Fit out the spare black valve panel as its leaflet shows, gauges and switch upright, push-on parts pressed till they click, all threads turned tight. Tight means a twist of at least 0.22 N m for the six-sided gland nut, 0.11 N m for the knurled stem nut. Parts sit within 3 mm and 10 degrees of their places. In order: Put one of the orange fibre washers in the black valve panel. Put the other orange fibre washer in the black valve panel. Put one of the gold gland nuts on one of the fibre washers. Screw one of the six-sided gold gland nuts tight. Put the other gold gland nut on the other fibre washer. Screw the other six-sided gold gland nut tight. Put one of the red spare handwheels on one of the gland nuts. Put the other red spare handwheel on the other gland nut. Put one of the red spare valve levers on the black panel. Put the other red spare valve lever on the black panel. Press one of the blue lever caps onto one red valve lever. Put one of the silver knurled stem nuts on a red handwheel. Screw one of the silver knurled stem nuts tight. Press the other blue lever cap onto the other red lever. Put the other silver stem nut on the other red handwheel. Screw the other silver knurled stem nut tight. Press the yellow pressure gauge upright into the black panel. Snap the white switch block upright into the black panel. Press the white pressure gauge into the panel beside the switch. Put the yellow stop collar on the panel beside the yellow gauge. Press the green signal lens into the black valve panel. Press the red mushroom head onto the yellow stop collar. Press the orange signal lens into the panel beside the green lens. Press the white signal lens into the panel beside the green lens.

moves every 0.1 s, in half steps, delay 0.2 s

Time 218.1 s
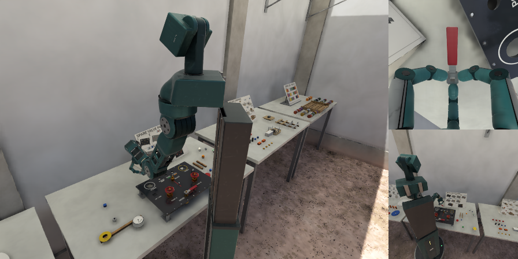C524 R425703523500600501467500406021t500480636i516509636m484509636e461645455

R599478481498550499500t500506496
R600484480498554499500
R600488480498556499500
R600490480498556499500
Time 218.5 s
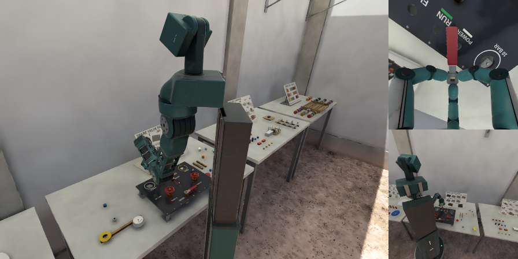C524 R445696519499600500437500423021t500480636i516509637m484509636e469649451

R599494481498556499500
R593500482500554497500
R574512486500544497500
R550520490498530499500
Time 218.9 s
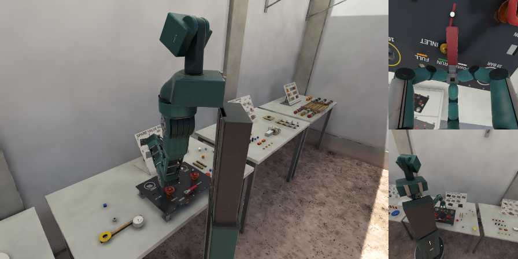C524 R466694514499600500411499454021t500480636i516509637m484509636e476652448

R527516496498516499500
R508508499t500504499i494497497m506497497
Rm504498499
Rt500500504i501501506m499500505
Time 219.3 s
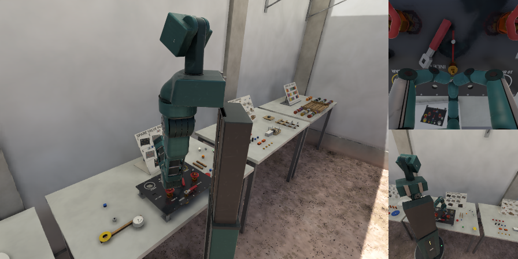C524 R475697513499600500404499472004t500486633i507504631m492505632e480653447

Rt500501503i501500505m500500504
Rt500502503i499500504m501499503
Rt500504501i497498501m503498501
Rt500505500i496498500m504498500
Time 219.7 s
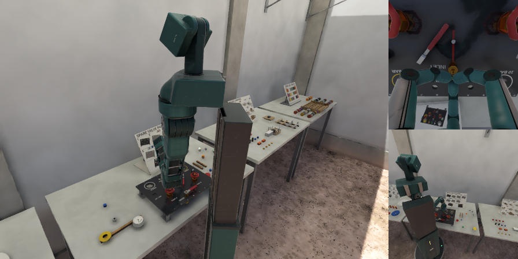C524 R475697513500600500404500472004t500487636i508505636m492505636e480653447

Rt500505500
R500492500t500497500i504502499m496502499
R500464500t500490499i509505498m491505498
R500436500506496499500t500485501i513508499m487508499
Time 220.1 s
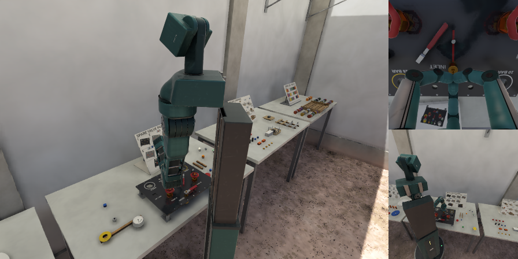C524 R475697513500600500404500472001t500491637i507504638m492504638e480653447

R501416498516486500500t500487500i512507500m488507500
R501410496521480500500t500492500i508505500
R501420496521482497500
R500440497517488496500
